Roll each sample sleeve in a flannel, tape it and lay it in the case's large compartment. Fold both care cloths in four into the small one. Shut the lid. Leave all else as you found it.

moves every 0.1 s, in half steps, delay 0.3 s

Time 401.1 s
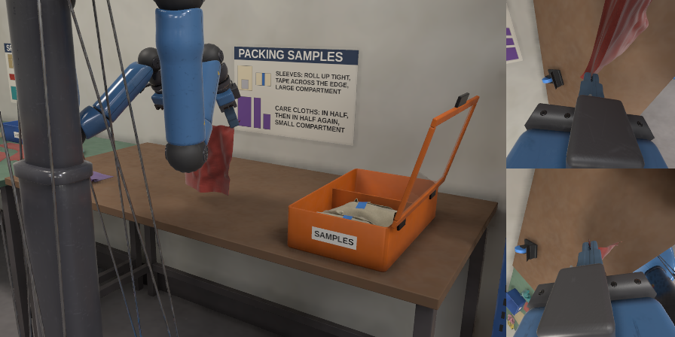C515 R489571630527587541527534410003e464572546 L445574659529586542453551428002e374572600

hold
hold
hold
hold
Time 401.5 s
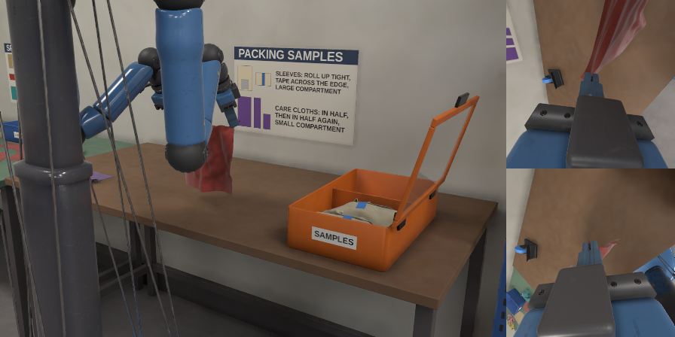C515 R489571630527587541527534410003e464572546 L445574659529586542453551428002e374572600

hold
hold
hold
hold
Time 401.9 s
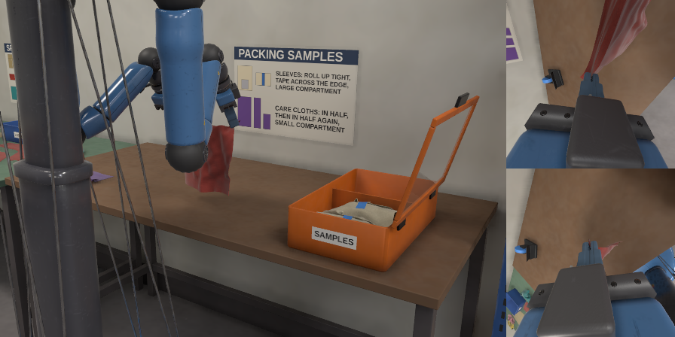C515 R489571630527587541527534410003e464572546 L445574659529586542453551428002e374572600

hold
hold
hold
hold
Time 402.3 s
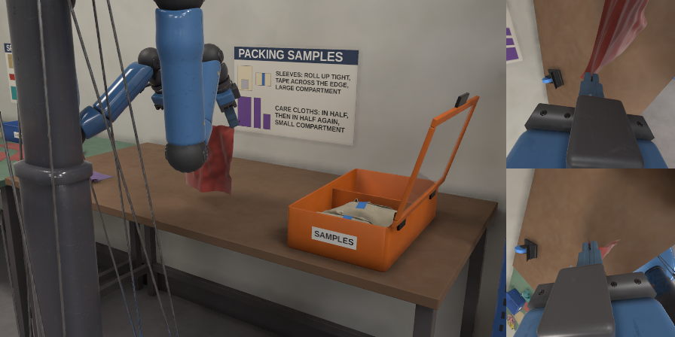C515 R489571630527587541527534410003e464572546 L445574659529586542453551428002e374572600

hold
hold
hold
hold
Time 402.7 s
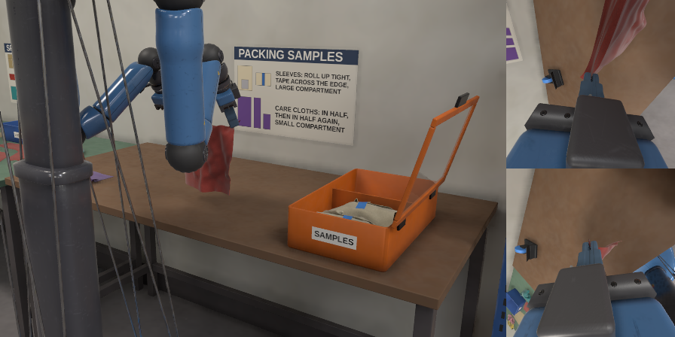C515 R489571630527587541527534410003e464572546 L445574659529586542453551428002e374572600

hold
hold
hold
R504516504 L500514506
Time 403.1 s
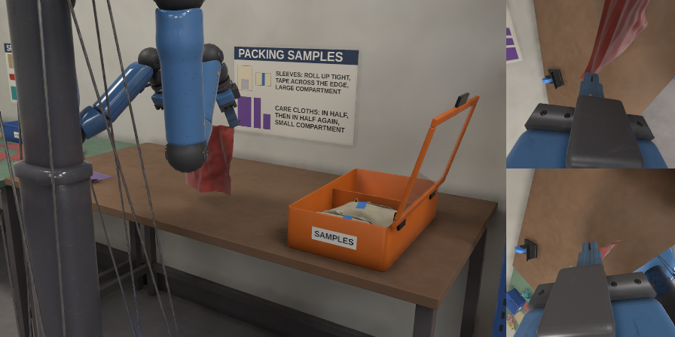C515 R489571630527587541527534410003e464572546 L445574659529586542453551428002e374572600

R503532508496500498500 L506524506500498504500
R505538512496500500500 L507530510
R507538514 L509532515498498502500
R511540519496500502500 L513534519496500502500
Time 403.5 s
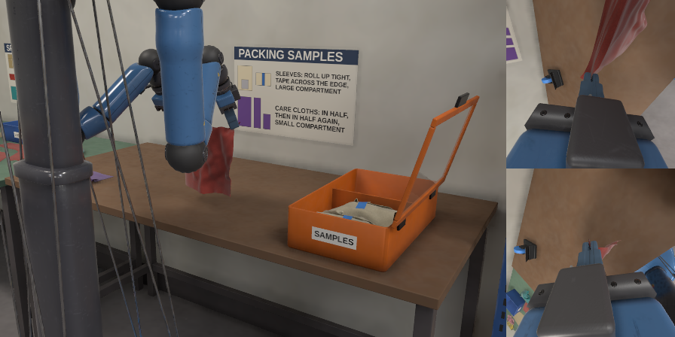C515 R489573631528587541527534410003e464572545 L445576659529586542453551428002e374572600

R515540523496500502500 L514536525496500504500
R520540529496500502500 L520538531496500504500
R526540536494500502500 L524538536496500504500
R528542540494498504500 L525540542496498504500
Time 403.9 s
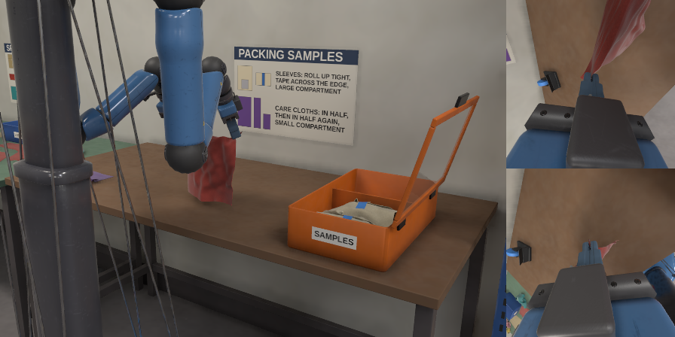C515 R491581634526588538526532409003e464572544 L448583662527588540452548427002e374572601

R529544542496498504500 L527542544496498504500
R529544542496500502500 L527542544496500504500
R530542540496500502500 L527544542496500504500
R528544538496500502500 L525546542
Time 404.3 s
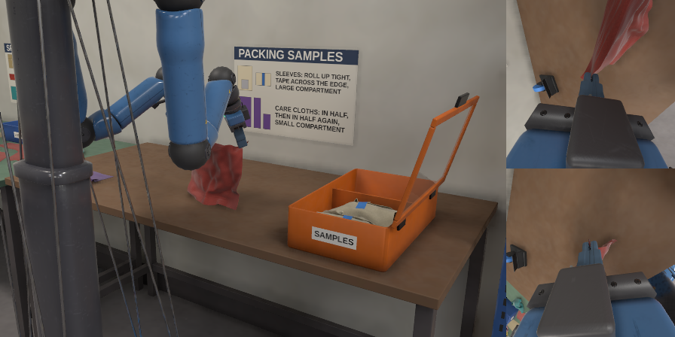C515 R496590642524590535526529408003e465571550 L453591670524590537451544425002e379571604

R528548538496500502500 L524546540498498502500
R528550540496500502500 L524548540496500502500
R528552540496500502500 L524550540496500502500
R528552538496500502500 L524550540496498504500
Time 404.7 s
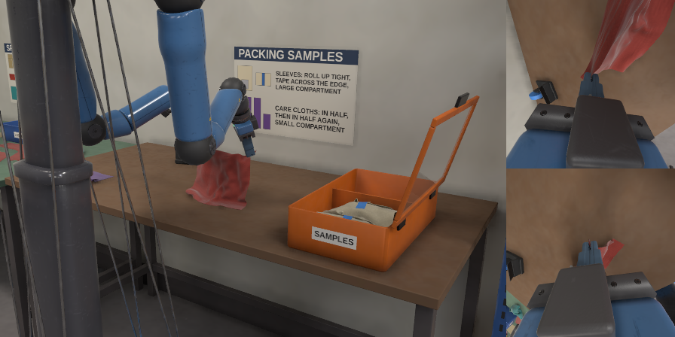C515 R502600650522592533525527407003e468570557 L459601679522591534450541424002e386570610

R528550536496500502500 L524550540
R526548534496500502500 L522548537498500502500
R524546532496500502500 L520546533496500502500
R522542529 L518542531
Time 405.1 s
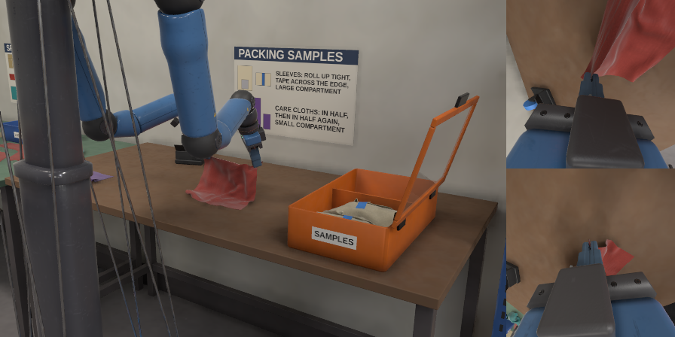C515 R508611659520593530525525406003e471568565 L464612687520593531449537422002e392568616

R522540527 L516538529
R520538525 L514536527500500502500
R520536525498498500500 L514536527
R520536525 L514536527
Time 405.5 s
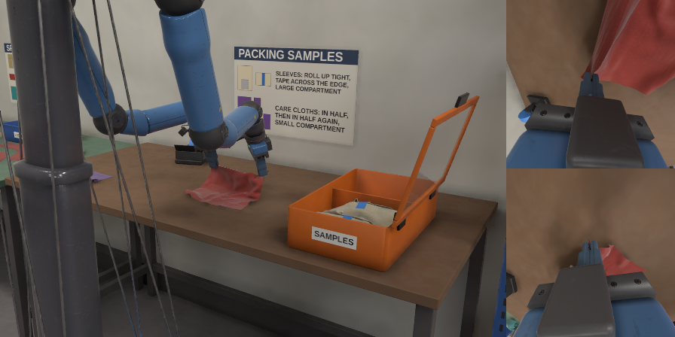C515 R512621666519594528524523406003e474565573 L469622694520594529449535422002e398565623

R519534523 L512534525
R517532521 L513532523
R517530519 L511530521500498502500
R515530517498500500500 L509528521498498502500
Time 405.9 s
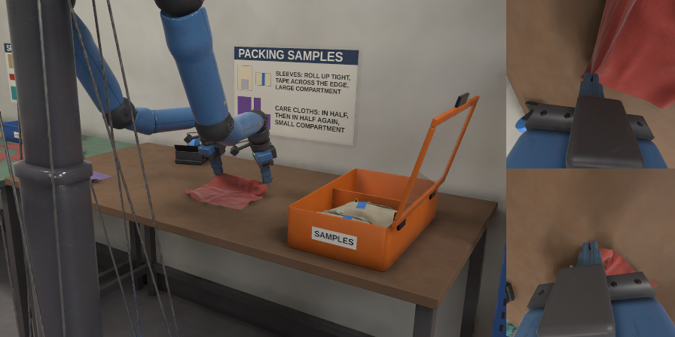C515 R516629672518595527525523406003e478561581 L473630700519594529448534422002e403562628

R513526515 L507526518
R509514509 L503516510
hold
hold
